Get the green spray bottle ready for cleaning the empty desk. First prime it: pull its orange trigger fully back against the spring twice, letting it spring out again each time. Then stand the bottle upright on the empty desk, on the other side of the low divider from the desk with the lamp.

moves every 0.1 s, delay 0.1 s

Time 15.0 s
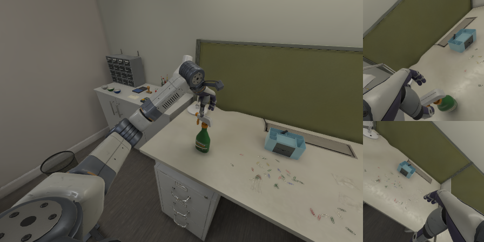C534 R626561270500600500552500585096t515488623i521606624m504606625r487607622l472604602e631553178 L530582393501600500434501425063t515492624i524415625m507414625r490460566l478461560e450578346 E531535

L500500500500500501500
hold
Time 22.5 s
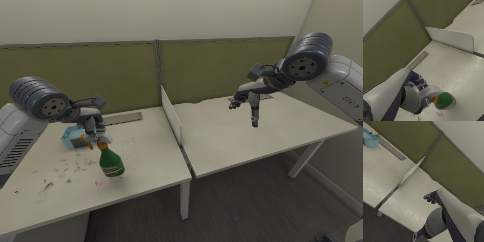C534 R552561352500600500469500595096t515488623i521606624m504606625r487607622l472604602e621553295 L426579346500600500513500401019t515472624i524438626m506438625r490457556l478458551e380580271 E482535

B500424500
Lt502476492i497513495m500511495 B500425500
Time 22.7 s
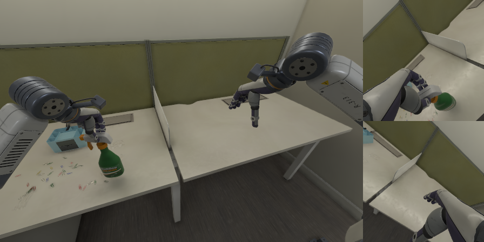C534 R552561352500600500469500595096t515488623i521606624m504606625r487607622l472604602e621553295 L426579346500600500513500401019t515472624i524438626m506438625r490457556l478458551e380580271 E482535

B500427500
B500429500
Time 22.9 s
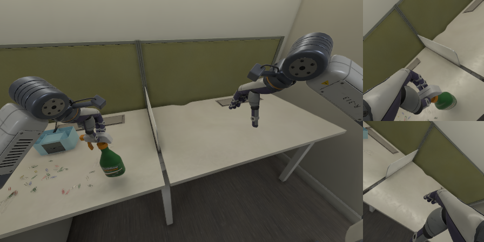C534 R552561352500600500469500595096t515488623i521606624m504606625r487607622l472604602e624553296 L426579346500600500513500401018t515472624i523438625m507438625r490457556l478458551e384580272 E482535

L500498499 B500431500
B500434500
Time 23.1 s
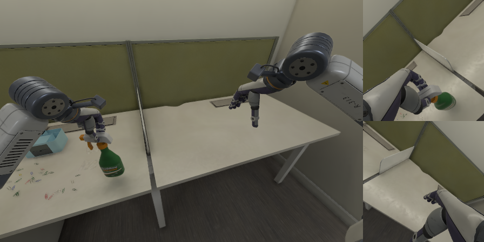C534 R552561352500600500469500595096t515488623i521606624m504606625r487607622l472604602e621553295 L426579346500600500513500401018t515472624i523438625m507438625r490457556l478458551e381580271 E482535

B500437500
B500440500
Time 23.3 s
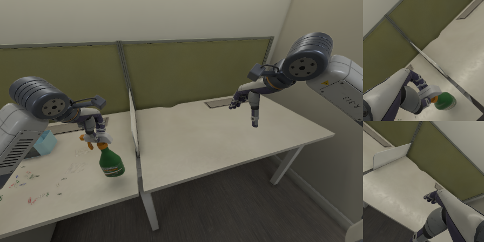C534 R552561352500600500469500595096t515488623i521606624m504606625r487607622l472604602e625553296 L426579346500600500513500401018t515472624i523438625m507438625r490457556l478458551e384580272 E482535

B500444500
B500447500
